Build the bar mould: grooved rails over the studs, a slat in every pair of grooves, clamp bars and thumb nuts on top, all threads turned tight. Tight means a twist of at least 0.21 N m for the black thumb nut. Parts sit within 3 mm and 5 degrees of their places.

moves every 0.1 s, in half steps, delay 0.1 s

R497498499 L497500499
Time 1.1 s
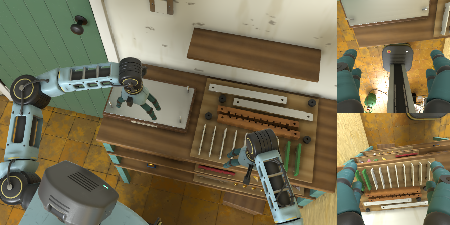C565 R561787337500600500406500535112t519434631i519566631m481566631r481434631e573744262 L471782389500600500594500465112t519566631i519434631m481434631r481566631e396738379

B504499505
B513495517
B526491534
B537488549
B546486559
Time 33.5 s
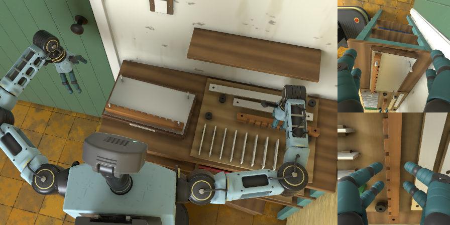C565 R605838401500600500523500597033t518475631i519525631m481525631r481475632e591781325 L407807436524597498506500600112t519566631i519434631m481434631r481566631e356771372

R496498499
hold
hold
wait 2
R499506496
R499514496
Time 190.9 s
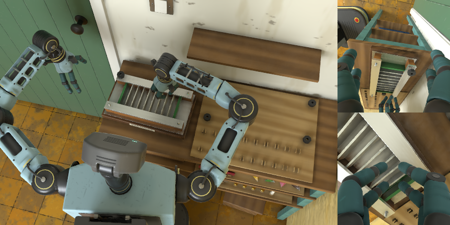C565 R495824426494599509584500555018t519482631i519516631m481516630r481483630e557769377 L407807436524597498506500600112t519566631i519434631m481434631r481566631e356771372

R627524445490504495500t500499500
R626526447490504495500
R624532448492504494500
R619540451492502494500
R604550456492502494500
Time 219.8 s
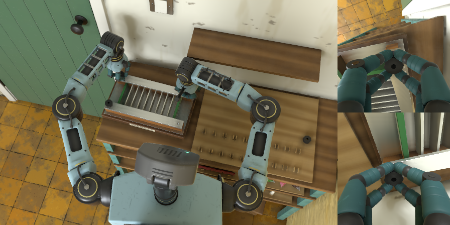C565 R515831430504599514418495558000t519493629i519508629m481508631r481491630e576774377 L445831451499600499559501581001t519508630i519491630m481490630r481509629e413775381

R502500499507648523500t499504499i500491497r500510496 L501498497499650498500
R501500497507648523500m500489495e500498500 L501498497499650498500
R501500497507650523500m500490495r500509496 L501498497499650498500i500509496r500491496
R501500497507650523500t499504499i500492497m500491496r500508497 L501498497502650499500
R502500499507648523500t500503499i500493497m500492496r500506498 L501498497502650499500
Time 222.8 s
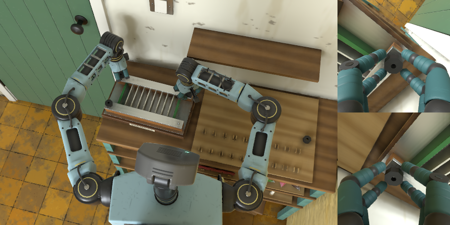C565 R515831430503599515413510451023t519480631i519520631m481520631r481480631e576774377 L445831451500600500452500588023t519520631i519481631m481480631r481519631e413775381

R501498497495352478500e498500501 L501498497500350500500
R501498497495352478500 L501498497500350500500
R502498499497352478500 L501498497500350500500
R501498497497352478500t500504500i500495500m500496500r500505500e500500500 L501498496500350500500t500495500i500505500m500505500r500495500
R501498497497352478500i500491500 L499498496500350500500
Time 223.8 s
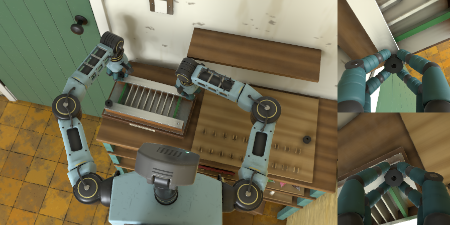C565 R515831430503599515575507435010t519487631i519513631m481514631r481488631e576774377 L445830451500600500433500426008t519512631i519487631m481488631r481512631e413774381

Rt500506497i500489495m500489495r500510495 L501500497500500500500t500491496i500514494m500512494r500486494
R501500497501508502500t500507497i500488495m500487495r500512495 L501498497500508500500t500493497i500512495m500510496r500488495
R502498499501550508500r500510495e494496502 L501498497500550500500r500490496
R502498499502598514500t500506498i500489496m500488496r500511496 L501498497500598500500t500495498i500510496
R502498499504632520500t499507498i500488495m500487495r500513495 L501498497500634500500i500509496m500507497
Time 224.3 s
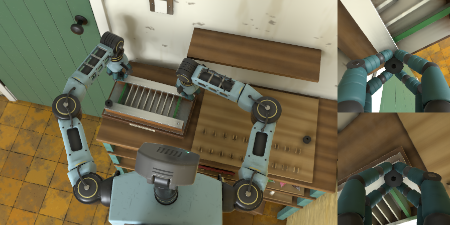C565 R515831430503599515565509424002t519491629i519508629m481510629r481491629e577774377 L445831451500600500422500437002t519509630i519491630m481492629r481509630e413774381

R501498497507646521500t499508497i500487494m500486494r500514494e496500501 L501498497500646500500i500510496m500507497r500490496
R502498499505648523500t499509496i500485493m500484493r500516492 L501498497500650500500t499495498m500508496
R502498499505650523500t500508497i500486494m500485494r500515493e496496501 L501498497500650500500t499494498i500511495m500509496r500489495
R502498499505648523500t500507497i500489495m500487494r500513493 L501498497500650500500
R502498499505648523500t500505498i500490496m500489495r500512494 L499498498500650500500
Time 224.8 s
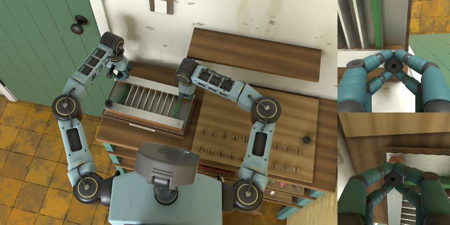C565 R515831430504599515452515413000t519493629i519506629m481509630r481492630e576773377 L445831451500600500413500549001t519508630i519491630m481492629r481509630e413775381

R502498499505648523500i500492497m500490496r500510495e498500501 L501498497500650500500t500495498i500510496m500507497r500491496
R502496499507650523500t499503499i500494498m500492497r500509496 L501498497500650500500t500496499i500509497r500492497
R502498499507650523500i500495499m500493497r500508496 L501498497500650500500t499497499i500508497m500506498r500493497
R502498499507650523500t499502500i500496499m500494497r500507496 L501498497500650500500m500505498e504498499
R504498499507648523500t499501500i500497500r500507497e502500499 L501498497500650500500i500507498m500504499r500494498
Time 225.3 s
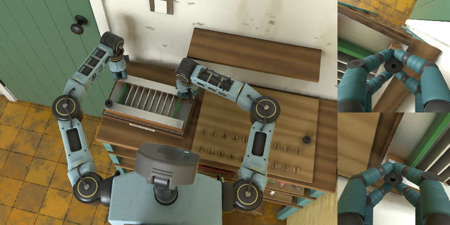C565 R515831430504599514400505495000t519493629i519505628m481509630r481491631e576773377 L445831451500600499496501600001t519508630i519490631m481491630r481509630e413776381

R504498499507648523500i500498500m500495498r500506497 L501498497500652500500t500498499i500506498m500503499r500495498
R504498499507648523500m500496498r500505497 L501498497500652500500t500499500i500505498r500496499
R504500499507650523500t500500501i500499500m500497498e500500500 L501498497500650500500i500504498m500502499r500497499
R502500499507650523500m500497499r500504498 L499498498499650498500t499500500i500504499m500501500
R502500499507650521500r500503499 L499498498499650498500i500503499r500498499
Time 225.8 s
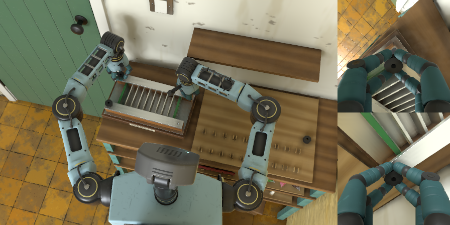C565 R515831430503599514462488592000t519492630i519507629m481509631r481491631e576774377 L445831451499600500593501537003t519509630i519490631m481491630r481509631e413776381

R501498497507648521500t499499500i500500501m500498499r500502499e498500501 L499498498499650498500t499500500
R501500497507648521500t499499500r500501499 L501500497502650499500i500502499m500500501r500499499
R501500497507648521500i500501500m500499499 L501500497502650499500
R501500497507648523500t499499501i500501500m500499500e500500500 L501500497500650500500t499500500m500499500r500499500
R502500499507648523500r500500501 L501500497498650501500i500501500
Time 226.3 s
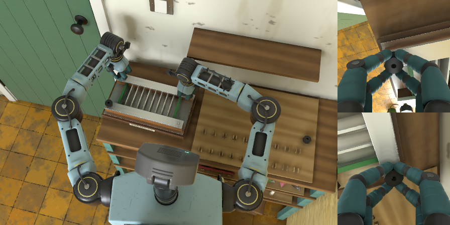C565 R515831430504599514558486580001t519491630i519508630m481510630r481491630e576774377 L445831451500600500580500441004t519509631i519489631m481491631r481510631e413777381

R502500499507648523500r500500501 L501500497498650501500t500501500
R502500499505650523500t500497500i500503500m500502500r500498500e500502500 L501500497500650500500t500503500i500499500m500497500r500501500
R502500499507634521500t500493500i500507500m500506500r500493500 L501500497499634498500t500507501i500495500m500493501r500506500
R502500499502550508500t500491500i500510501m500509501r500490501 L501498497500552500500t500509501i500492500m500491501r500509500
R500500500500454494500t499492500i500509500m500510501r500489501 L501498497500456500500t500508501i500492500m500491501r500509500
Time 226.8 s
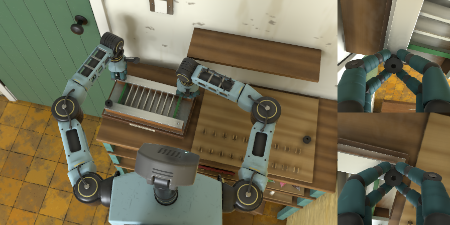C565 R516831430503599515599499486013t519485631i519514631m481513630r481487630e576774377 L445831451500600500485500401014t519515631i519485631m481486631r481514631e413778381

R500500500496384482500i500507500m500509501r500491501e496500501 L502498499500384500500m500493500r500505500
R501500497495358478500i500503500m500504500 L501498497500356500500i500498500m500497500
R501498496495352478500i500501500m500501500r500499500 L499498496500350500500
R501498497495352478500m500499500r500501500e498500501 L499498496500350500500m500501500
R501498497495352478500t500501500 L499498498500350500500e504494499
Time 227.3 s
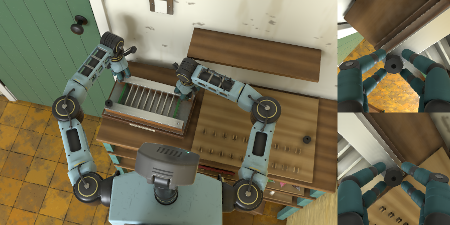C565 R516831430503599515574488566024t518480631i519520631m481520631r481479631e576774377 L445831451500600500565500424023t519520632i519480631m481480631r481519631e413777381

R501500497495352478500 L501498497501350502500t500499500
R499500498495352478500 L501498497501350502500
R499500498495352478500e496500501 L501500497501350502500
R501498497495352477500 L501500497502350499500
R501498497496352476500 L501498497502350499500
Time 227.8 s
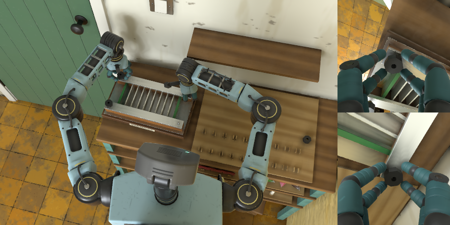C565 R516831430503599515461488591023t518481631i519520631m481520631r481480631e576774377 L445831451500600500593500537022t519519632i519481631m481481631r481519631e413776381

R501498497495352477500e494500502 L501498496500350500500
R501498497495352478500 L501498496500350500500
R501500497495352478500 L501498497501350502500
R500498500495352478500e496500501 L501498497501350502500
R499500498495352477500 L501498497500350500500
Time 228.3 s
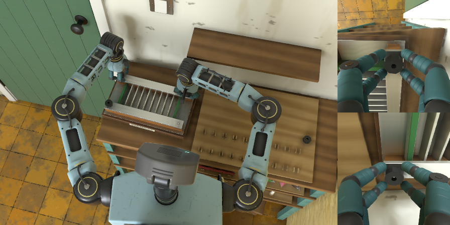C565 R516831430503599515401501516023t518481631i519520631m481519631r481480631e577774377 L445831451500600500518500598022t519519632i519481631m481481631r481519631e413776381

R499498498495350477500 L499498498500350500500e509492503
R501498497495350477500 L499498498500350500500
R501498497495352478500e498500501 L501498497500350500500
R501500497495352478500 L501500496500350500500
R501500497497352478500e498496501 L501498496500350500500
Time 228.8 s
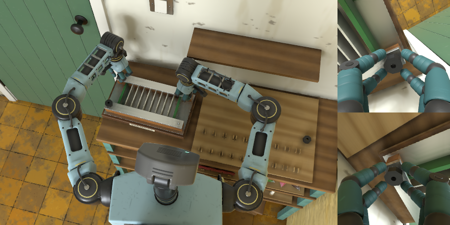C565 R515831430503599515443514419023t518481631i519520631m481519631r481480631e576774377 L445831451500600500419500558022t519519632i519481631m481481631r481519631e413775381

R501498497497352478500 L501498496500350500500
R501498497497352478500t500504500i500496500m500495500r500505500 L501498497500350500500t500494500i500505500m500505500r500495500
R501498497495352477500e496502501 L501498497500350500500
R501500497495368478500t500504500i500496500m500495500 L501498497500366500500t500494499i500505500m500505500r500495500
R499500498499450492500t500504500i500496500m500495500r500505500 L501498497500450500500t500496499i500505500m500505500r500495500
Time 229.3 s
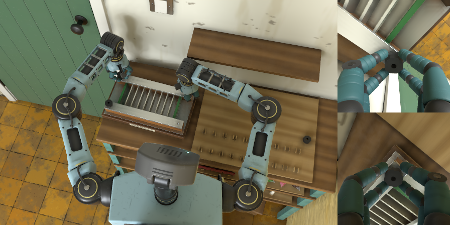C565 R516831430504599515558510419015t518485631i519516631m481515631r481485631e576774377 L445831451500600500417500444012t519514632i519485631m481485631r481515631e413774381

R499498498502546508500t500504500i500496500m500495500r500505500e496498501 L501500497500546500500i500502499m500502499r500498499
R502498499504616518500i500496500 L501500497500616500500t500493498i500509497m500509497r500492497
R502498499505642522500i500497499m500495498r500504499 L499500498500644500500t499489495i500515493m500516493r500485493
R502498499505648523500t500507497i500489496m500487495r500511495e498500501 L499498498500650500500t499488495i500517492m500518492r500482492
R501498497505648523500t500512495i500483492m500481491r500518491 L499498498500650500500i500514493m500516492r500485493
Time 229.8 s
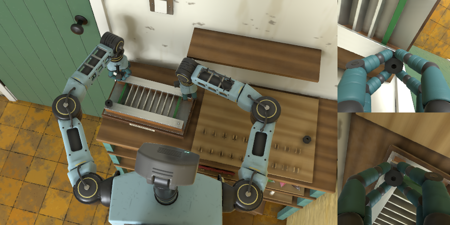C565 R515831430504599515506514401008t518488631i519513631m481512631r481489631e576774377 L445831451500600500400500496001t519508630i519491630m481489630r481510629e413774381

R501498497505648523500r500517492 L501498497500650500500t499492496i500512494m500514493r500488494
R501498497505648522500i500486494r500515493e496500501 L501498497500650500500t499494497i500511495m500513494r500490495
R501496497505650522500t500507497i500488495m500486493r500512494 L501496497500650500500t499495498i500509496m500511495r500491496
R501496497505650523500t500506498i500490496m500487494r500511495 L501496497500650500500
R501496497507650523500t500505498i500491496m500488494r500510495e500500500 L501498497500650500500m500510495r500491496
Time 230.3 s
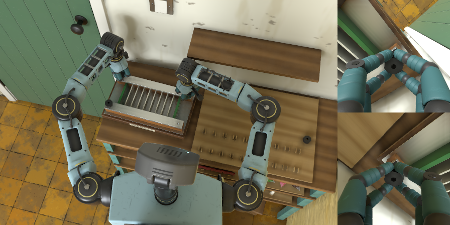C565 R516831430504599514413510452000t519492629i519509629m481509630r481492630e576774377 L445831451500600500453500588000t519507629i519491629m481489630r481509629e413776381

R501496497507648523500i500492497m500489495r500510496 L501498497500650500500t499495498r500492496
R502496499507648523500t500504499m500490496r500509496 L501498497500650500500i500508497m500510496
R502496499507648523500i500493498e500502500 L501498497500650500500r500492497
R502498499507648523500t499503499m500491496r500508496 L501498497500652500500
R502498499507648523500i500493498m500492496r500507497e498496501 L501498497499652498500
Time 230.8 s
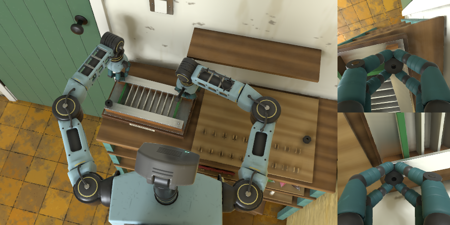C565 R516831430504599514418495558001t519492629i519510630m481508631r481491630e576774377 L445831451499600500559501581001t519508630i519491630m481489630r481510629e413776381

R502498499507648523500t499502500i500495498m500494497r500506498 L501498497499650498500
R502498499507650523500t499502500i500496498m500495497r500505498 L501498497499650498500
R502498499507650523500t499501500i500497499m500496498r500504499e498500501 L501498497502650499500t499496498i500507497m500509496r500493497
R502498499507648523500m500497499r500503499 L501498497502650499500
R502498499507648523500t500501500i500498500m500498499r500502500 L501498497500650500500e504500501
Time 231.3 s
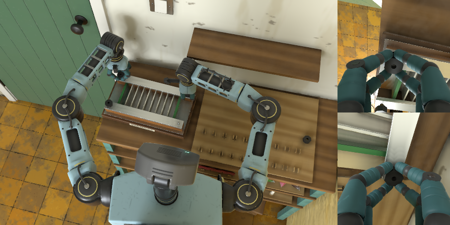C565 R515831430504599514517485597003t519491630i519510631m481509631r481492630e576774377 L445831451500600500598500481001t519508630i519491630m481489630r481510630e413777381

R502498499507648523500t500501500i500499499m500499499r500501500 L501498497500650500500
R502498499505648523500t500501500i500499499e498498501 L501498497500650500500
R502500499505648523500t499501499r500501500 L501498497500650500500i500508496m500510496
R502500499507648523500t499498500i500501500m500502500r500497500 L501498497500650500500t499499499i500504498m500506497r500496498
R502500499507642521500t500494500i500505500m500507501r500493501 L501498497498642501500t499506501i500496500m500498500r500504500
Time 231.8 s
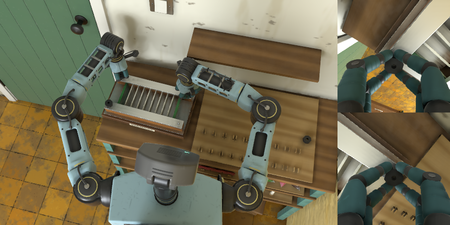C565 R515831430503599514596493527005t519490631i519511631m481509630r481491630e576774377 L445831451500600500526500403001t519508630i519491630m481489630r481510630e413777381

R502500499504600513500t500492500i500508500m500509501r500490501e496500501 L501498497498600501500t499510501i500490501m500492500r500509501
R502500499502552508500t500492500i500508500m500510501r500490501 L501498497500552500500t499511502i500490502m500492501r500509502
Ri500506500m500507500r500490501 L499498496500518500500t500509501i500492501m500492501r500509501
Rt500498500i500502500m500503500r500493501 Lt500504501i500496501m500497501r500504501
Rr500498500 Lt501500500i500499500m500499500r500501500
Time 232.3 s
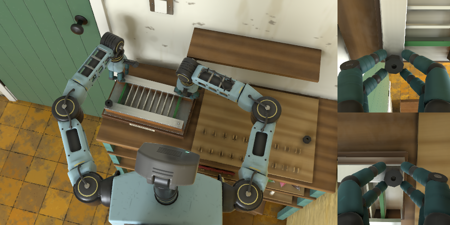C565 R516831430503599515596501472023t519480631i519519631m481519631r481480631e576774377 L445831451500600500470500405023t518520631i519481631m481480631r481520631e413778381

Rr500501500 L501498497t500499500
R501500497499492498500 L501498497500490500500
R499500498499450492500 L501498497500450500500r500499500
R499500498497404484500r500501500 L501498497500402500500
R499498498496368480500e496500501 L501498497500366500500
R501498497495356478500 L501498497500352500500
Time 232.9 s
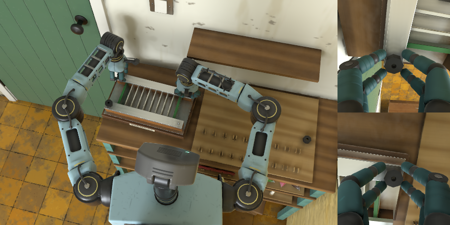C565 R515831430504599515600495506023t519480631i519519631m481520631r481480631e576774378 L445831451500600500505500400023t519520631i519481631m481480631r481519631e413778381

R501498497495352478500 L501498497500350500500
R501498497495352478500e498498501 L501498496503350501500e503492501
R501500497495352477500 L501498496503350501500
R501500497495352477500 L499498496501350502500
R501498497495352477500e496502501 L499500498500350500500
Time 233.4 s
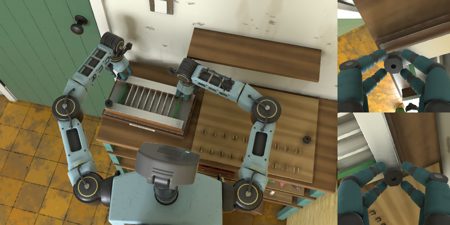C565 R515831430503599515548485587023t519480631i519519631m481520631r481481631e576774377 L445831451500600500587500451023t519520631i519481631m481480631r481519631e413777381

R501498497495352478500 L501500497500350500500
R501498497495352478500e498498501 L501500497500350500500
R501498497495352478500 L501498497501350502500
R499498498495352477500 L501498497501350502500
R499498498495352477500e494500502 L501498497501350502500
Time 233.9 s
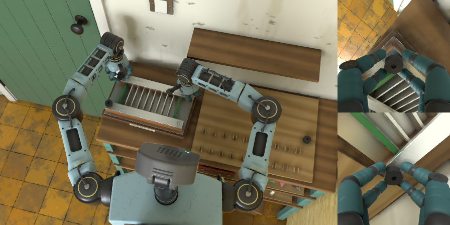C565 R516831430503599515442489581023t519480631i519519631m481520631r481481631e577774377 L445831451500600499582500557023t519520631i519481631m481480631r481519631e413776381

R499500498495352477500 L501498497502350499500
R501500497495352477500 L499498498502350499500
R501500496495352477500e496500501 L501498496500350500500
R501500497495352477500 L501498496500350500500
R501500497495352478500 L501498497500350500500
